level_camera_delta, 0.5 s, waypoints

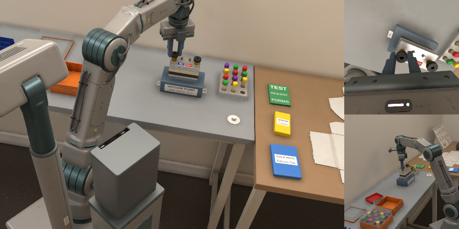R 79 776 1096, 1 100 0, 95 0 33, 26. Base. Camera 931, 6 70 71, 100 -9 0

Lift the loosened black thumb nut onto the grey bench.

R501497498499362501492 B500500500
